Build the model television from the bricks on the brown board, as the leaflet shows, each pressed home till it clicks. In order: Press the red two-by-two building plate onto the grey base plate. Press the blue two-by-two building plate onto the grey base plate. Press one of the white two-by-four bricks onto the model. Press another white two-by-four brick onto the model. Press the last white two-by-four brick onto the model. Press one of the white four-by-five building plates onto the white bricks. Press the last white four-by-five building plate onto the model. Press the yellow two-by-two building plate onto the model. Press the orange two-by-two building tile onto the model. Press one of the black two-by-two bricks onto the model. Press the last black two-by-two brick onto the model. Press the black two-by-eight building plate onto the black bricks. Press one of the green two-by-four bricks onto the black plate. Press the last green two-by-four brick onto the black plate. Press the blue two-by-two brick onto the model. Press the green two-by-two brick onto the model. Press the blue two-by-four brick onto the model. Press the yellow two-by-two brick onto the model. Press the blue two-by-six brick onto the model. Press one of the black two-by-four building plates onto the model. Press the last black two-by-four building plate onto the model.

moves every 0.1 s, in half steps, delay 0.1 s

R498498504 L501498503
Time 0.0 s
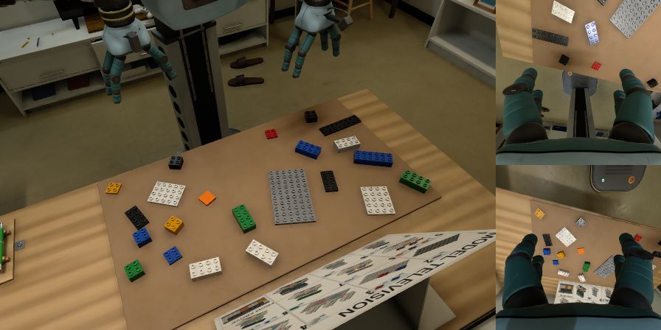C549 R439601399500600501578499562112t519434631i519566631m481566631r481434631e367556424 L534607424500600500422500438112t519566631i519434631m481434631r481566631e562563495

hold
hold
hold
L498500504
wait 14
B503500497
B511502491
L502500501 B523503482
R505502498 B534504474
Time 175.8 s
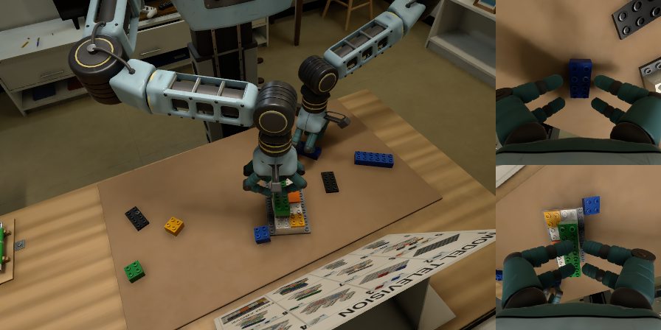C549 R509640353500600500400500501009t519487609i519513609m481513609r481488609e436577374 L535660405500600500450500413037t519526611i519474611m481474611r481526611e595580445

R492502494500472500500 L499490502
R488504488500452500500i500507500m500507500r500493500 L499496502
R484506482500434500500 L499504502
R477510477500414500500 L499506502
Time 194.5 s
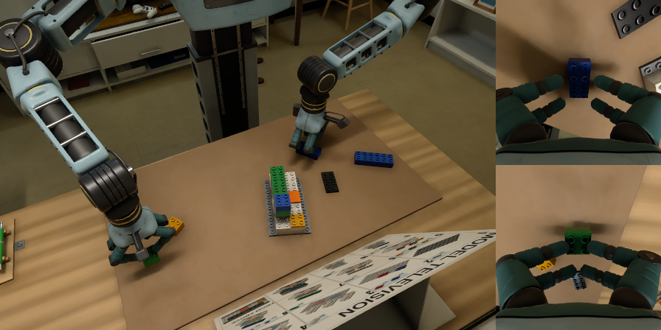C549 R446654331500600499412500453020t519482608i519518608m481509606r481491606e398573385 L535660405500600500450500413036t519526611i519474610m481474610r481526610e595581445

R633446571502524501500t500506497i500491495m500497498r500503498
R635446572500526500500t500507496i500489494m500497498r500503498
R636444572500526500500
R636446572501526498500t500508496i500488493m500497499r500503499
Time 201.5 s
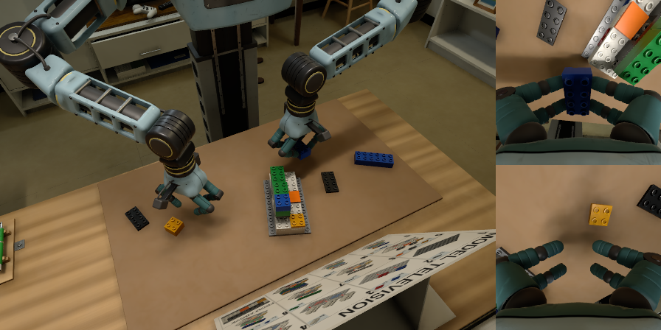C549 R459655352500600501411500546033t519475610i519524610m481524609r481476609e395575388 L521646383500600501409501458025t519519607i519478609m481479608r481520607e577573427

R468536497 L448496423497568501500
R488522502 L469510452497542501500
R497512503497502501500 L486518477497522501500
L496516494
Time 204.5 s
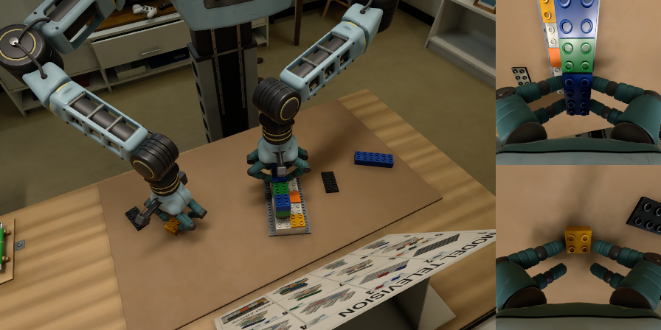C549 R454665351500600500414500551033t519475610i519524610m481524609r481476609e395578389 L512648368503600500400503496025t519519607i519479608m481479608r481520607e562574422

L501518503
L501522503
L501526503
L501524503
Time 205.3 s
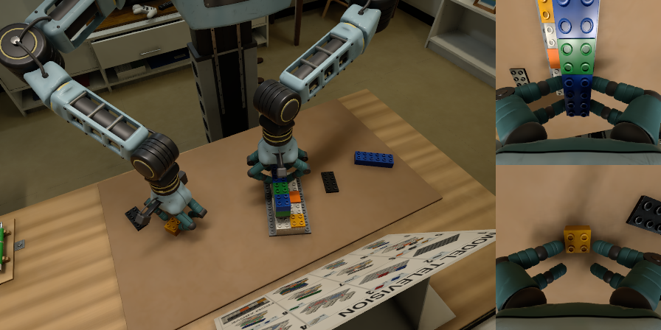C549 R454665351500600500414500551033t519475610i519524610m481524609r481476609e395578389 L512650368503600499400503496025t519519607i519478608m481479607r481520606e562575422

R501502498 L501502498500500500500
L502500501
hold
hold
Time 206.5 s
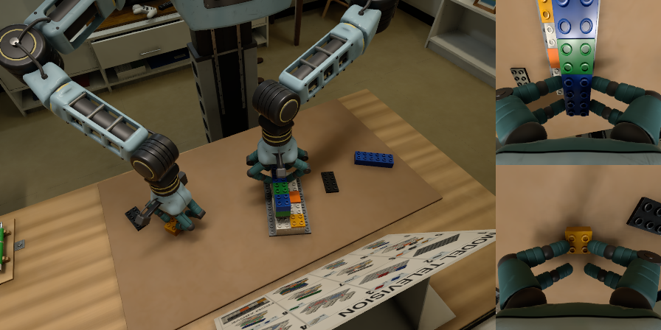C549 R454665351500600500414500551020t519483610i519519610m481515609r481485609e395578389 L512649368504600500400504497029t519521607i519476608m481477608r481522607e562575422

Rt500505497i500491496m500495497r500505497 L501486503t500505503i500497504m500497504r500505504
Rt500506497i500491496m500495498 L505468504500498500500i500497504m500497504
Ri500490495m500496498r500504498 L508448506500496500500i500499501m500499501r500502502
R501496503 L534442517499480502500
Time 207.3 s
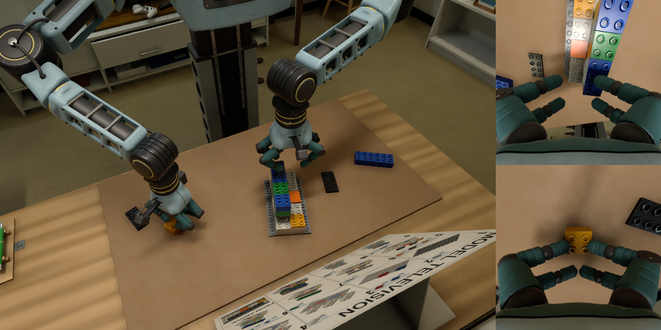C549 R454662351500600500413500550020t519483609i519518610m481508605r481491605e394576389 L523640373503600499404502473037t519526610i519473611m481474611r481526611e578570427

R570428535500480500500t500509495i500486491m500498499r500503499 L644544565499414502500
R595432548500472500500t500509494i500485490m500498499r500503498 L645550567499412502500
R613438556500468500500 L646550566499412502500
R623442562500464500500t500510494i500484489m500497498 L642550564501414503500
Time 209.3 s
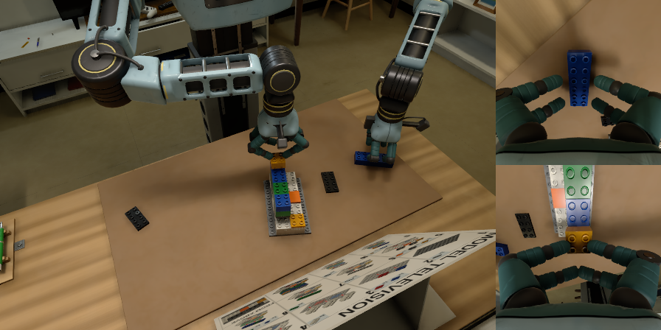C549 R512638377500600500400500495019t519483610i519518610m481506604r481493604e435579375 L577660394500600500482500402036t519526610i519474611m481474611r481526611e606576459

hold
R496500500 L496498500
hold
hold
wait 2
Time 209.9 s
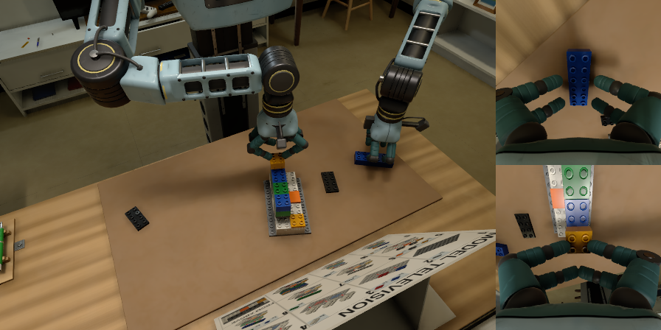C549 R512638377500600500400500495019t519483610i519518610m481506604r481493604e435579375 L577660394500600500482500402036t519526610i519474611m481474611r481526611e606576459

L497500501t500501501i500499501m500499501r500501501
R499502502501500503500 L497504501
R500504504500500504500 L497508501t500501501
R500506504 L499512502
R501504503498498504500 L500514500
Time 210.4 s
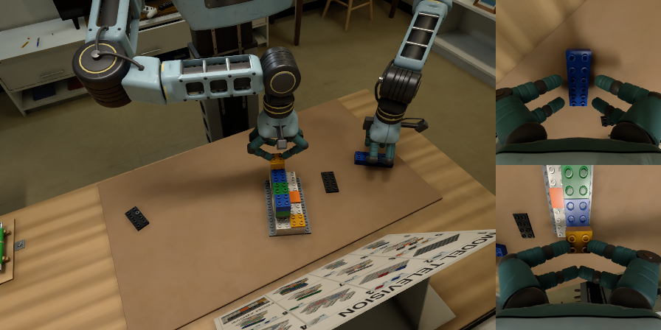C549 R512639377499600500400499495019t519483610i519518610m481506604r481493604e435580375 L576661394500600500482500402038t519527611i519473611m481473612r481527612e605576459

R499504502 L500514500
R497504501 L499514502
R497506501500500500500 L499514502
R497508501t500509495i500484488m500498499 L499514502
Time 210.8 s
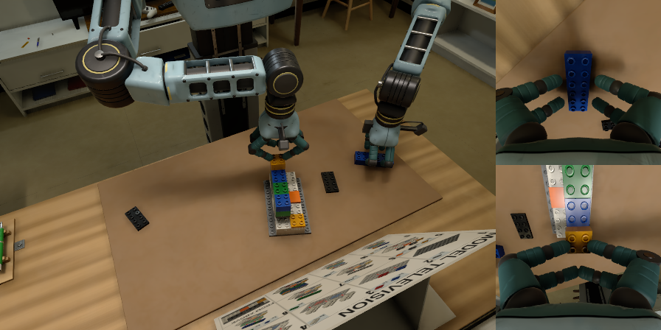C549 R512640377497600500400497494019t519483610i519519610m481506604r481493604e437580375 L577664394500600500482500402038t519527611i519473611m481473612r481527612e605577458

R497510501 L497514501
R497514501 L497512501
R497516501 L497512501
R497520501 L498510499501498498500
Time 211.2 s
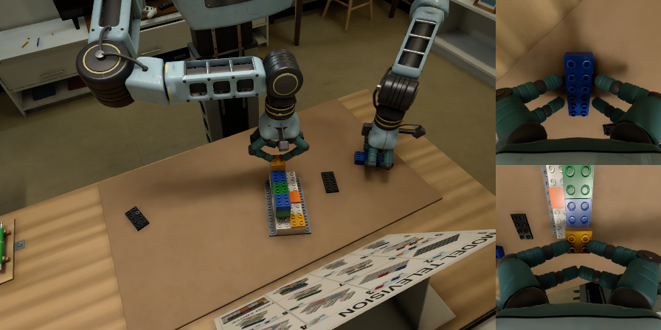C549 R512641377498600499400498494020t519483610i519518610m481506604r481493604e437580375 L577666394500600500482500402038t519527611i519473611m481473612r481527612e604578458

R497520501
R497522501
R497526501t500510495i500484491 L500502500
R497530501
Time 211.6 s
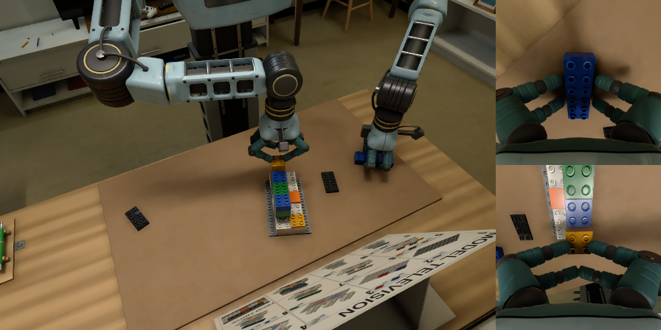C549 R512641377498600498400498494020t519483608i519519609m481506604r481493604e437580375 L577667394500600500483500402038t519527611i519473611m481473612r481527612e604579457

R495532502
R499502497500500500500
R497500501504500502500
hold
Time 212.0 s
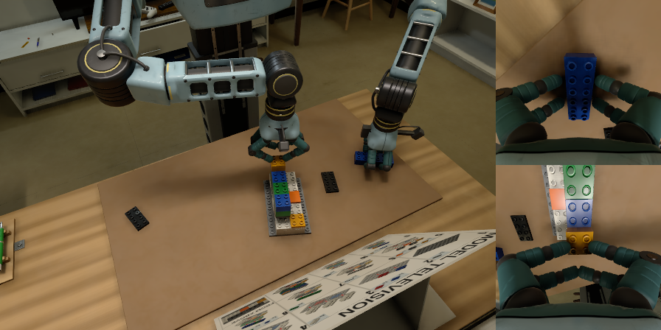C549 R512641377498600497400498494020t519484608i519520609m481506604r481493604e437580375 L577668394500600500483500402038t519527611i519473611m481473612r481527612e603579457

hold
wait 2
R497504501i500485491 Lt500499499i500501499m500500499r500499499
R497504503503500499500t500504497i500492496m500499499r500501499 Lt500490497i500510497m500509497r500490497
R497502503t500499500i500501500m500501500r500499500 L499498502t500490498i500510498
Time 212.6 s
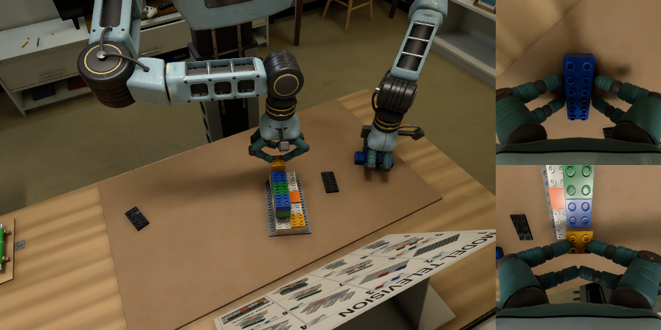C549 R512641377497600499400497494020t519483609i519519610m481506604r481493604e437580375 L577668394500600500483500402038t519527611i519473611m481473612r481527612e604579457

Rt500497500i500503500m500502500r500498500 Lt500491498i500509498m500509498r500491498
R497500501t500495500i500505500m500504500r500496500 L499500502t500496497i500506496m500502498r500499498
R497492501t500491501i500509502m500514502r500487502 Lt500490493i500516489m500512492r500489492
R496480500t500491502m500515504r500486504 L499500502t500485488i500523481m500520484r500481485
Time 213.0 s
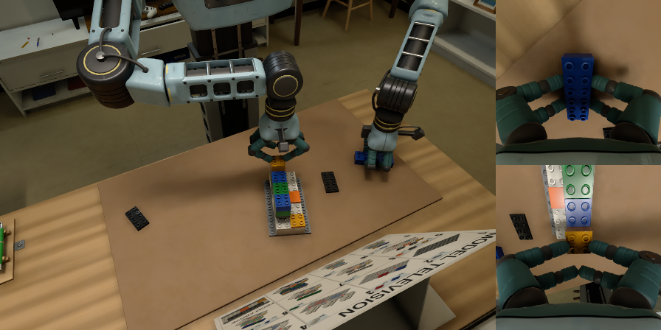C549 R512641377498600500400498494026t519480609i519522610m481509604r481491604e437580375 L577668394500600500483501402027t519521610i519478610m481477610r481522610e604579457

R482466497500496500500t500496500i500502500m500513504r500487504 L497490501500502500500t500484488i500524480m500521483r500480484
R462458492500492500500t500500499r500492503 L494478499500504500500i500524480
R427472482500484500500t500501500m500504502 L481462489500512500500
R395494472500476500500i500499499 L461448479500522500500
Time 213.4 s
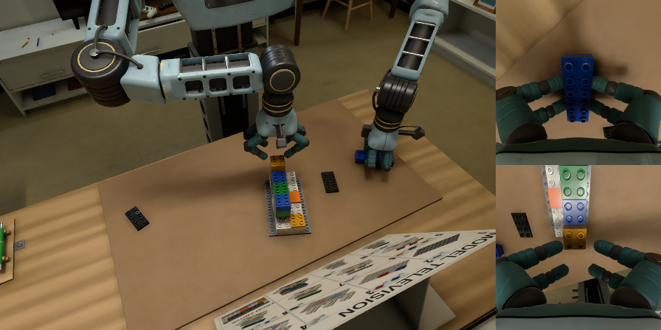C549 R510637377498600500400498492035t519475609i519526610m481522608r481478608e434578375 L577666394500600500482500402025t519519608i519479609m481479609r481520608e604578457

R368518462503470499500 L434438461500538500500i500524479
R353534458503466499500 L412434447500552500500
R346542457502466501500 L393432434500564500500
R344546458500464500500 L384430426500570500500
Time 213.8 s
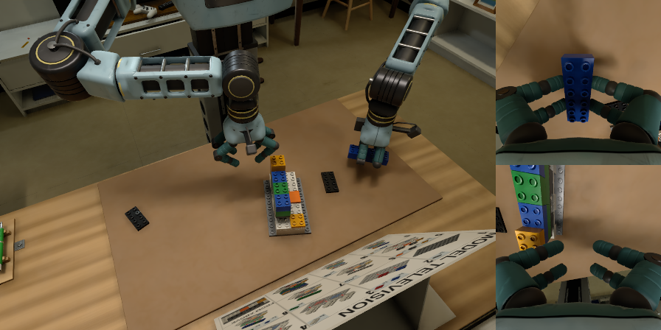C549 R488639371499600500403499475034t519475610i519525609m481524609r481476609e410575379 L566656387500600500460500408025t519519608i519479609m481479609r481520608e600575449

R346548457500464500500 L380430424500572500500
R346548457500464500500t500500499m500501500 L378430423499574502500
R346546457500464500500 L376430424499574502500
R346546457500464500500 L376432424499574502500
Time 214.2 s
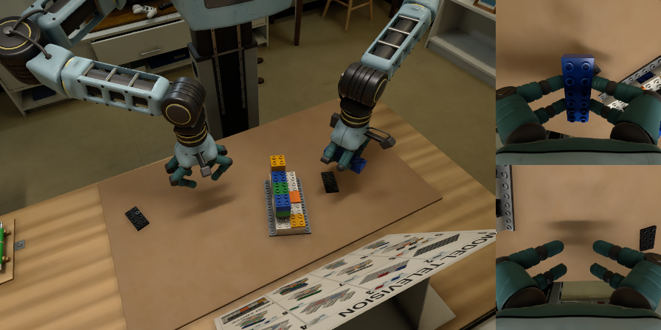C549 R463647364500600500410500456034t519475610i519525609m481524609r481476609e391571390 L546645375500600501427501432025t519519608i519479609m481479609r481520608e588572434

R350546459500466500500 L376432424497574501500
R358544460498466499500 L378438425497574501500
R377542466498470499500 L383458428497572501500
R400538474497476501500 L393486434498566499500
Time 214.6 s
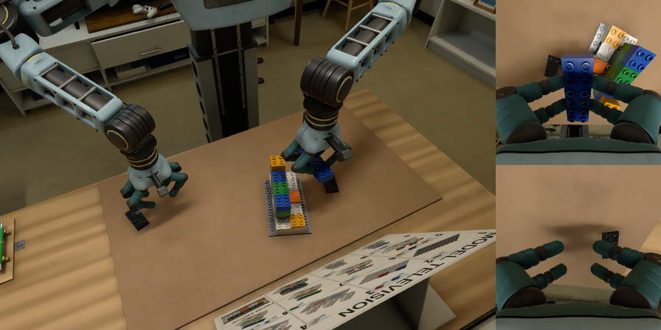C549 R441654358500600501419501441034t519475609i519525609m481525609r481476609e383567398 L528636364500600501407500462025t519519608i519479609m481479609r481520608e574569425

R431532483499484502500 L422522453497548501500
R458528491499490502500 L455548474497528501500
L482550490
L498540499
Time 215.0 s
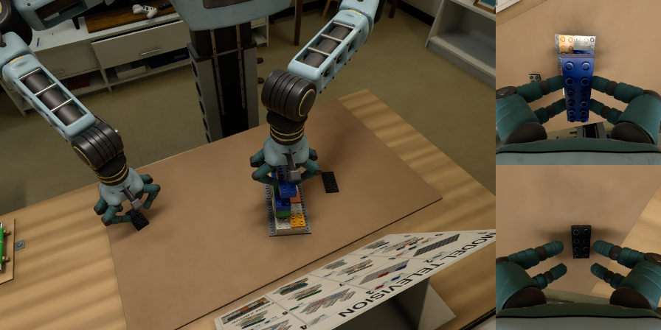C549 R427660354500600501426500433034t519475609i519525609m481525609r481476609e380566401 L513638355500600501400500493025t519519608i519479609m481479609r481520608e553571419

L502522501
Li500524478r500481487
R499500502
hold
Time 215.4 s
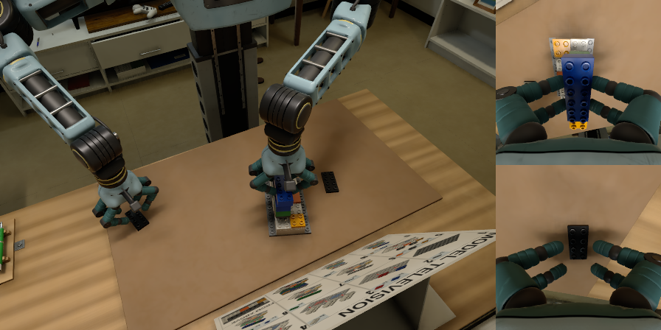C549 R427661354500600500427500432034t519475609i519525609m481525609r481476609e380566401 L513642355500600500400500494025t519519608i519479609m481479609r481520608e552572419

hold
hold
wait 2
R503496503 L504500506
R505496504
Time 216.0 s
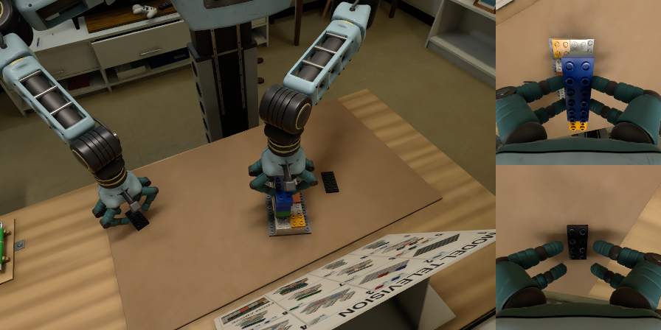C549 R427661354500600500427500432034t519475609i519525609m481525609r481476609e381566401 L513642355500600500400500493024t519519608i519479609m481479609r481520608e553572419

hold
hold
hold
hold
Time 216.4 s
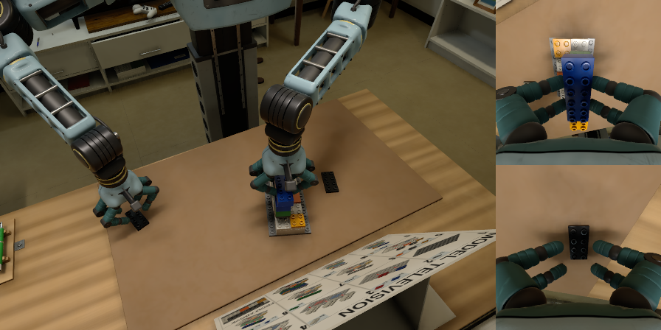C549 R427661354500600500427500432034t519475609i519525609m481525609r481476609e381566401 L513642355500600500400500493024t519519608i519479609m481479609r481520608e553572419

L499498506499502497500
L498498510497504497500
L496500514498504495500
hold
L499502508
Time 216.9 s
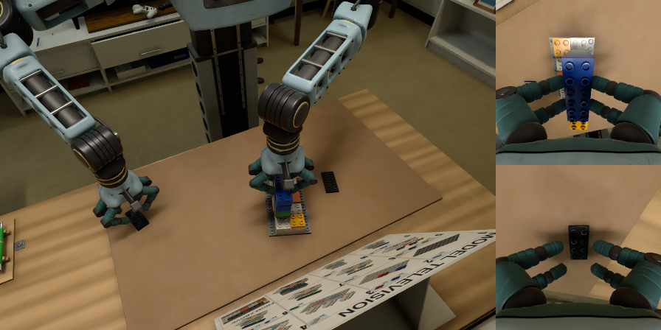C549 R427661354500600500427500432034t519475609i519525609m481525609r481476609e381566401 L513642356502600499400502495024t519519608i519479609m481479609r481520608e554572419

L499504506
L500506504
L501506503
L501508503
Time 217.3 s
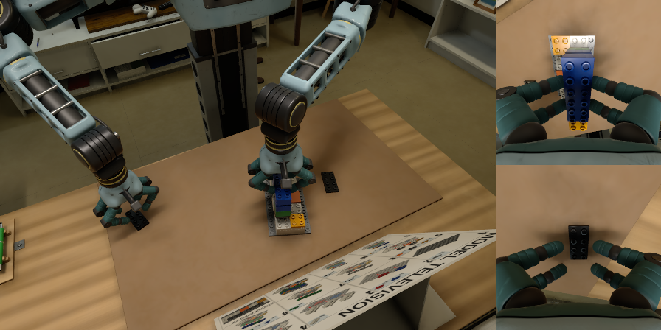C549 R427661354500600500427500432034t519475609i519525609m481525609r481476609e381566401 L513643356503600499400502495024t519520608i519479609m481479608r481520608e553572420

L503510503
L503512503
L503516503
L503520503
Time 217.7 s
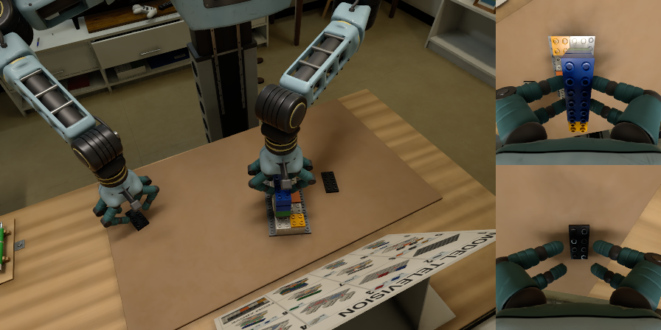C549 R427661354500600500427500432034t519475609i519525609m481525609r481476609e381566401 L513643356502600499400502495024t519520608i519479609m481479608r481520608e553573420

L503524503
L503526503t500485489i500523482r500481485
L503530503
R501500498 L503532503
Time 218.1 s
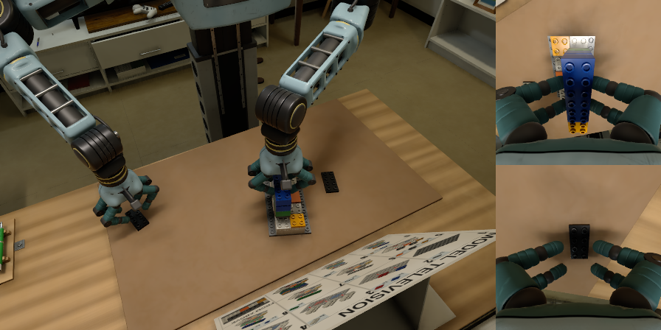C549 R427661355500600500427500432034t519475609i519525609m481525609r481476609e381566401 L513644356502600499400502495024t519520607i519479608m481479608r481520608e553573420

L503532503
L503536503
L503540503
L503502499500500500500
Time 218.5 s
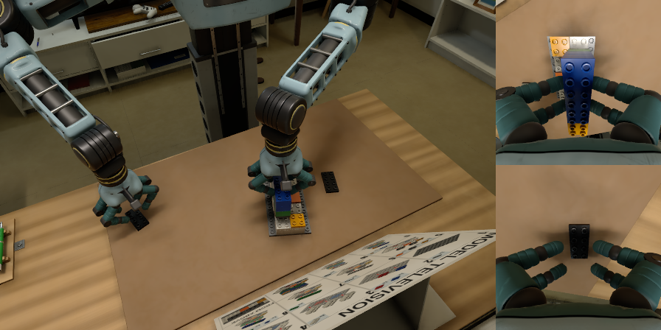C549 R427661355500600500427500432034t519475609i519525609m481525609r481476609e381566401 L513645356502600498400502495024t519520607i519479608m481479607r481520606e552573420

hold
hold
hold
L503504499
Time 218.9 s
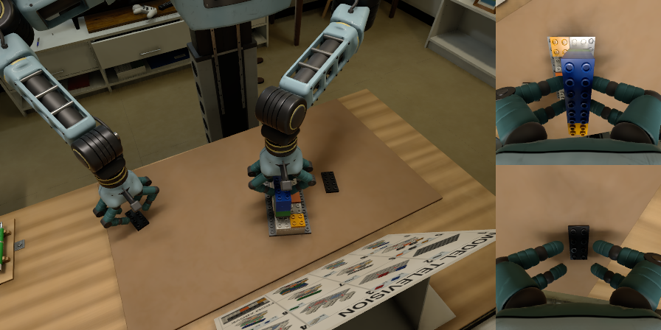C549 R427661354500600500427500432034t519475609i519525609m481525609r481476609e381567401 L513645356502600498400502495024t519520607i519479608m481479607r481520606e553573420

hold
Lt500487491i500520485m500517488r500483489
Lt500494497i500510495m500508496r500493496
L503502499t500501500i500499500m500499500r500501500
Lt500503500i500498500m500498500r500502500
L503500499t500503501i500497502m500497502r500503502
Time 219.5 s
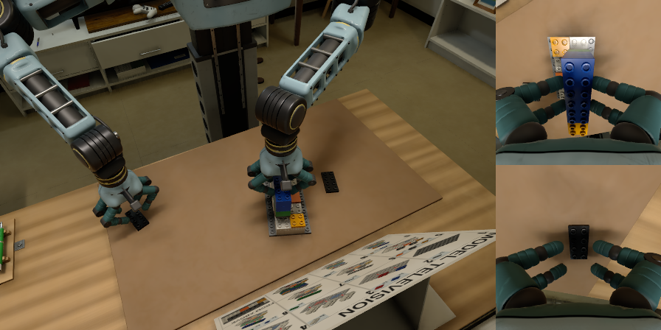C549 R427661354500600500427500432034t519475609i519525609m481525609r481476609e381566401 L513644356502600498400502495028t519522608i519477608m481477607r481522607e553573420

L502494501t500504502i500497502m500497503r500504503
L501484503t500504503i500496503m500496504r500504504
L504464506i500498501m500498502
L509444510i500499501
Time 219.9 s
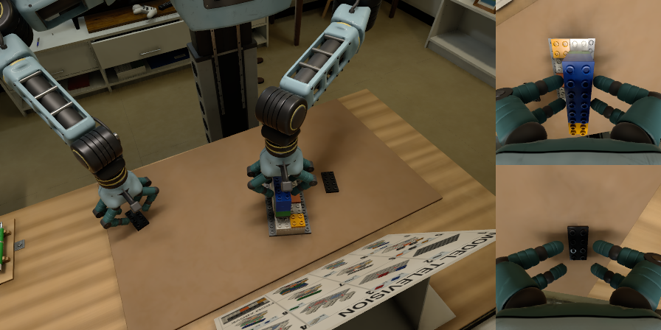C549 R427661354500600500426500432034t519475609i519525609m481525609r481476609e381566401 L513643356502600498400502495036t519526610i519474610m481474610r481526610e554572419

L532438527502498501500
L561444546
L591470566503496503500
L612498579
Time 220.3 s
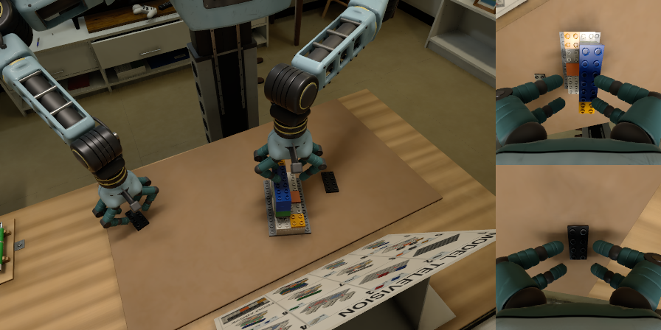C549 R427661354500600500427500432034t519475609i519525609m481525609r481476609e381566401 L519634360502600498400502495037t519526611i519474611m481474611r481527611e562568420

L618528586503496503500
L615550587504496502500
L598576575504496502500
L577598559
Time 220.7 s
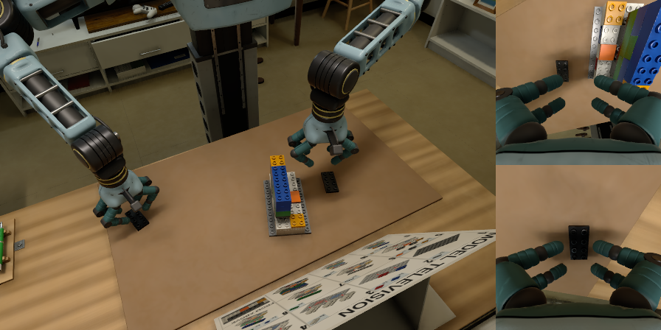C549 R427661354500600500427500432034t519475609i519525609m481525609r481476609e381566401 L537639372501600499400500492037t519526611i519474611m481474611r481527611e583569430

L551604539
L528598525
L514578513
L506556507
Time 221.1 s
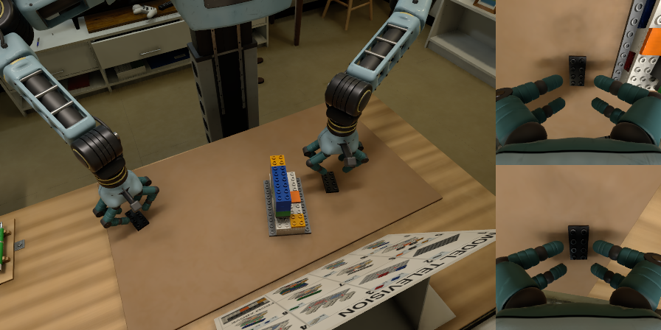C549 R427661354500600500427500432034t519475609i519525609m481525609r481476609e381566401 L546656378500600500400500491037t519526611i519474611m481474611r481527611e589577436

L500532504
hold
hold
hold
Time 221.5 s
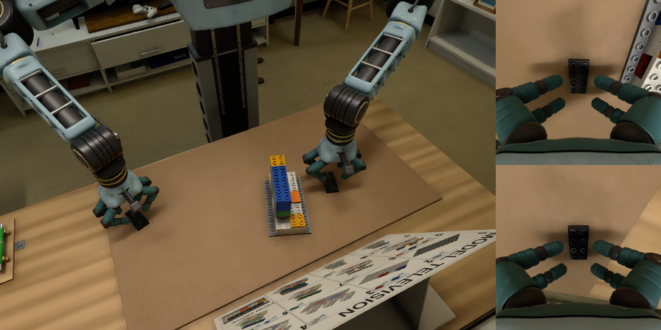C549 R427661354500600500427500432034t519475609i519525609m481525609r481476609e381566401 L546660378500600500400500491037t519526611i519474611m481474611r481527611e588578436

L501500503
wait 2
L502512501t500498499i500502499m500501499r500498499
L502524501500502500500t500497499i500504498m500504498r500495498
L502534501t500499499i500501499m500501499r500498499
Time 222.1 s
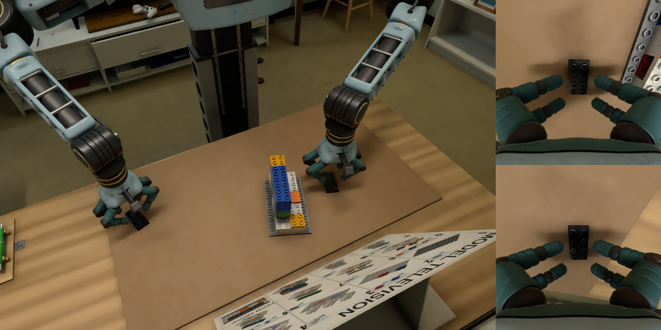C549 R427661354500600500427500432034t519475609i519525609m481525609r481476609e381566401 L546662378500600500400500492034t519525610i519475610m481475610r481525610e587579436

L502536501t500496498i500506497m500506497r500494497
L500530500499502502500t500501500i500499500m500499500r500501500
L501522503499502502500t500501500i500499500
L501512503
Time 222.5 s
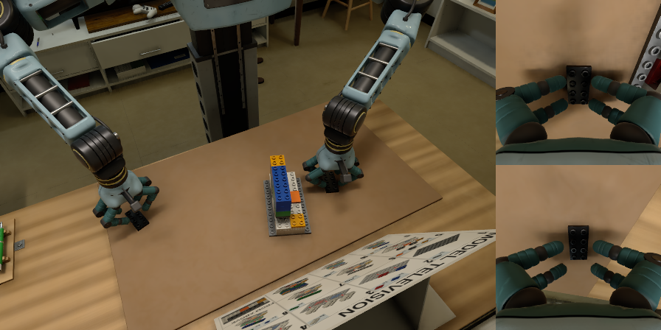C549 R427661354500600500427500432034t519475609i519525609m481525609r481476609e381566401 L546667378500600500400500493030t519523609i519477609m481477608r481522609e586581436

hold
Lr500501500
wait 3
L502500501500502500500t500494500i500506500m500506500r500495500
L500502500t500488500i500512500m500512500r500489500
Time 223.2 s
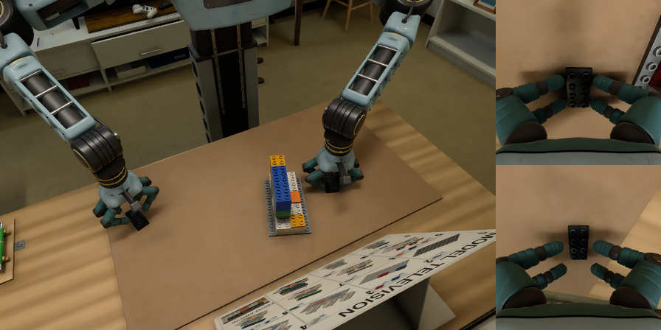C549 R427661354500600500427500432034t519475609i519525609m481525609r481476609e381566401 L546668378500600500400500493033t519525609i519476609m481475609r481525610e585582436

Lr500489500
Lt500499499i500502499m500502499r500497499
Lt500500497i500502497m500502497r500499497
Li500503496m500503496r500498496
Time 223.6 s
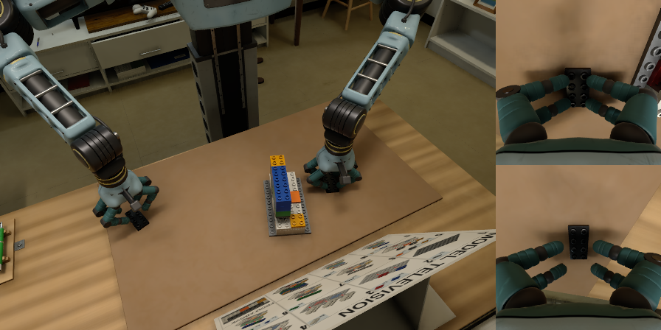C549 R427661354500600500427500432034t519475609i519525609m481525609r481476609e381566401 L546668377500600500400500494020t519518610i519481610m481482610r481518610e585582436

Lt500494498i500509496m500508496r500492496
L500500504
L500492504t500494498i500509496m500509496r500491496
L501482503t500493497i500511495m500510495r500490495
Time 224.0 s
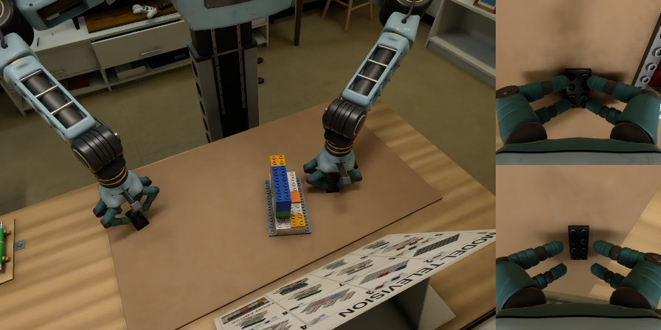C549 R427661354500600500427500432034t519475609i519525609m481525609r481476609e381566401 L546668377500600500400500494020t519517609i519481609m481482609r481518609e585582436

L501458503t500493496i500511494m500511494
L501434503i500512493r500489494
L497408501t500492495i500513492m500512492
L487390499m500513492r500488493
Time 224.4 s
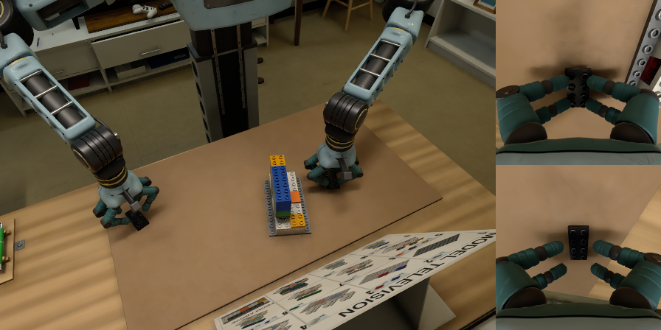C549 R427661354500600500427500432034t519475609i519525609m481525609r481476609e381566401 L546661377500600500400500494020t519517609i519482610m481482610r481517609e588578436

L466380492501500498500
L441382485t500491494i500514491m500514491r500487492
L412400477i500515490m500515490r500486491
L391422470
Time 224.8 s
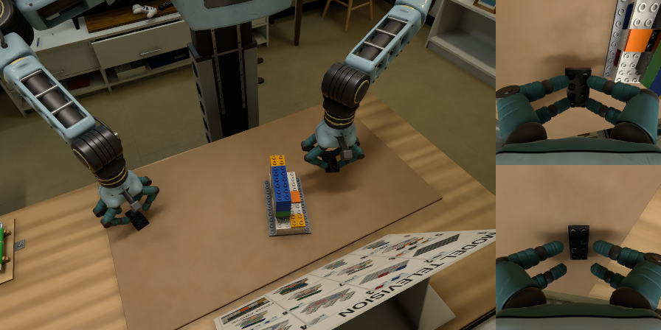C549 R427661354500600500427500432034t519475609i519525609m481525609r481476609e381566401 L540642376500600500400500494020t519517609i519482610m481482610r481518609e586570432

L381444468t500490493i500516489m500516489r500485490
L381464468
L398486473t500489493i500517488m500517488r500484489
L421504481
